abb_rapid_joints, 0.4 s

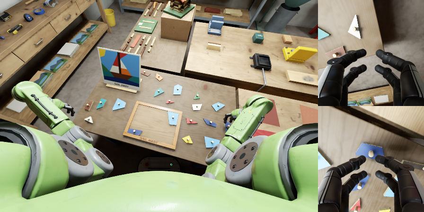R joints 42 -28 71 58 136 125 -93, 352 -443 62, 0 0 -100, -99 -12 0, 17, tips 18 -17 146, 18 16 147, -18 17 146, -18 -17 147. L joints 50 5 49 54 52 -137 -31, 386 561 111, 0 0 -100, -84 54 0, 18, tips 18 17 146, 18 -17 146, -18 -16 146, -18 16 146. Torso joints 816. Base. Head 0 62. Camera 97 1 784, 47 0 -88, 0 -100 0
T_ROB_R: MoveAbsJ [42.4,-28.3,70.5,58.1,136.2,125.2,-93.5], vmax, fine, tool0;
T_ROB_R: g_MoveTo 17.3;
T_ROB_R: Set_thumb [18.4,-17.0,146.3];
T_ROB_R: Set_index [18.4,16.3,146.5];
T_ROB_R: Set_middle [-18.4,16.7,146.4];
T_ROB_R: Set_ring [-18.4,-16.6,146.6];
T_ROB_L: MoveAbsJ [50.1,5.1,48.5,54.0,52.2,-137.2,-30.6], vmax, fine, tool0;
T_ROB_L: g_MoveTo 17.6;
T_ROB_L: Set_thumb [18.4,16.6,146.1];
T_ROB_L: Set_index [18.4,-17.0,146.2];
T_ROB_L: Set_middle [-18.4,-16.4,146.2];
T_ROB_L: Set_ring [-18.4,16.5,146.2];
Set_torso [816.2];
Set_base [0.0,0.0,0.0];
Set_head [0.3,62.0];

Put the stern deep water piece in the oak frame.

T_ROB_R: MoveAbsJ [42.3,-28.4,69.9,58.4,136.5,124.4,-92.9], vmax, fine, tool0;
T_ROB_R: g_MoveTo 17.6;
T_ROB_R: Set_thumb [18.4,-16.6,146.3];
T_ROB_R: Set_index [18.4,15.9,146.1];
T_ROB_R: Set_middle [-18.4,16.7,146.3];
T_ROB_R: Set_ring [-18.4,-16.3,146.9];
T_ROB_L: Set_thumb [18.4,16.1,146.1];
T_ROB_L: Set_index [18.4,-17.1,146.2];
T_ROB_L: Set_middle [-18.4,-16.7,146.3];
T_ROB_L: Set_ring [-18.4,16.7,146.3];
Set_base [0.1,0.0,0.0];
Set_head [0.4,61.8];
